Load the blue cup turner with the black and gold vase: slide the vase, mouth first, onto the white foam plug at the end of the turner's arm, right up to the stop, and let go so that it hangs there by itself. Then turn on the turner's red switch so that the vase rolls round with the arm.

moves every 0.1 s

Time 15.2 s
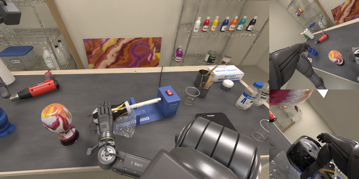C542 R465627347497552585478416551080t513477596i518603595m504602598r490603595l477597579e545629279 L430542304500600500575500433081t511531589i518390590m503389591r489389587l474395570e425489216

hold
R502497495t500493495i500505496m500507495r500506495l499504496 L501501499501501500500
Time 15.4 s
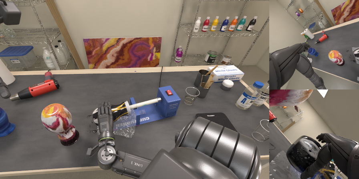C542 R465627347497552585478416550080t513477596i518602596m504602598r490603594l477597578e545629279 L430542304500600500574500433081t511531589i518390590m503389591r489389587l474395570e425489216

R503492488500499501500t500491492i500508493m500509492r500508493l498507492 L503505501502502500500
R510488482500498502500t500493493 L505515505504505499500
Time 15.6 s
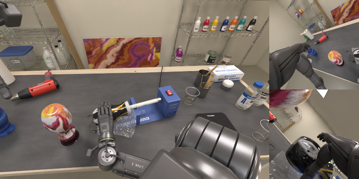C542 R465625345496552585479416550080t513470591i518608592m504609593r490609589l476601575e546629279 L430543305500600501573501432081t511531589i518390590m503389591r489389587l474395570e424489216

R520486480499496504500i500504497l498505494 L509527510506508498500e485513508
R534489485498493506500l499503496 L513539517509512497500e478520513
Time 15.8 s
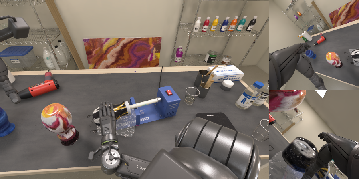C542 R469623341492553585479416551080t513469589i518610590m504611591r490610588l475603573e550628277 L431548307502600505570502428081t511531589i518390590m503389591r489389587l474395570e423490217

R546494494497490509500l499503496 L517549522511515496500e478523518
R556497505496488510500 L520554525512517495500e482523522
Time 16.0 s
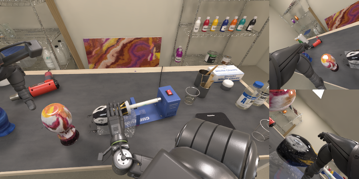C542 R477622341484554583481416551080t513469589i518610590m504611590r490611588l475604572e560624277 L434557312505599511563506423081t511531589i518390590m503389591r489389587l474395570e419494220

R563499513494487511500 L523555527512517494500e484526527
R565500518493487511500t500505505i500493505m500494505r500495505l502494506 L524555528512517494500e482534531
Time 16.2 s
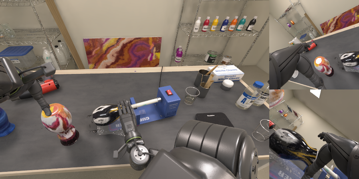C542 R488622343473556579482417553080t513469589i518610590m504611591r490610588l475604572e575616280 L438566317509598517555509417081t511531589i518390590m503389591r489389587l474395570e416498224

R564499521491488510500t500510509i500487509m500489509r500489509l502489511 L525555528512517494500
R558496522490489507500t500511509i500487509m500488509r500488509l501488510 L525555528512517494500
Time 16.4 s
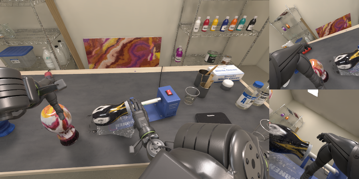C542 R499622347464558573483419556080t513475595i518601596m504603597r490603594l477595580e588603283 L443576322515596523546514412081t511531589i518390590m503389591r489389587l474395570e412505230

R552493522489491504500t500508506i500488508m500488508r500487508l500489508 L525554529512516494500
R543489520488494501500t500505503i500489507m500488507r500488507l500491506e530444499 L526553530511515494500
